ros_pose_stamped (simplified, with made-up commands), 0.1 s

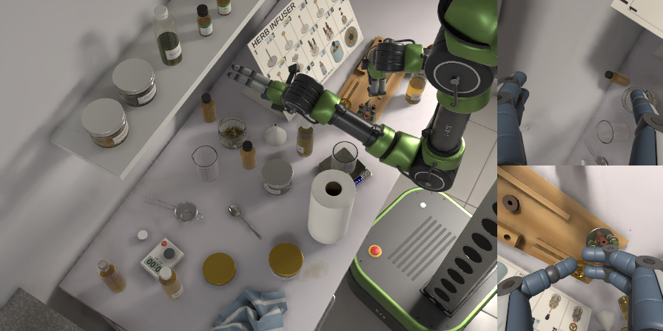R 403 -15 105, 0 0 -100, -82 57 0, 5, tips 0 -12 129, 12 10 130, -12 11 130. L 550 335 305, 92 14 -36, -27 -43 -86, 126, tips 0 75 145, 12 -74 147, -12 -74 147. Base. Camera -200 951 1588, 39 -30 -87, -68 -74 -5
right_pose: {position: {x: 0.4033, y: -0.0147, z: 0.1046}, orientation: {x: 0.465, y: -0.885, z: 0.000, w: 0.001}}
right_gripper: {position: 0.0049}
right_thumb: {thumb_x: 0.0000, thumb_y: -0.0116, thumb_z: 0.1287}
right_index: {index_x: 0.0115, index_y: 0.0102, index_z: 0.1301}
right_middle: {middle_x: -0.0115, middle_y: 0.0106, middle_z: 0.1302}
left_pose: {position: {x: 0.5499, y: 0.3346, z: 0.3047}, orientation: {x: -0.719, y: 0.402, z: -0.448, w: 0.348}}
left_gripper: {position: 0.1261}
left_thumb: {thumb_x: 0.0000, thumb_y: 0.0752, thumb_z: 0.1454}
left_index: {index_x: 0.0115, index_y: -0.0741, index_z: 0.1465}
left_middle: {middle_x: -0.0115, middle_y: -0.0741, middle_z: 0.1465}
base: {forward: 0.0000, left: 0.0000, turn_left: 0.000}

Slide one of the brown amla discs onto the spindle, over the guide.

right_pose: {position: {x: 0.4099, y: -0.0311, z: 0.1120}, orientation: {x: 0.398, y: -0.917, z: 0.000, w: 0.002}}
right_gripper: {position: 0.0213}
right_thumb: {thumb_x: 0.0000, thumb_y: -0.0216, thumb_z: 0.1297}
right_index: {index_x: 0.0115, index_y: 0.0203, index_z: 0.1311}
right_middle: {middle_x: -0.0115, middle_y: 0.0196, middle_z: 0.1312}
left_pose: {position: {x: 0.5498, y: 0.3346, z: 0.3048}, orientation: {x: -0.719, y: 0.402, z: -0.448, w: 0.348}}
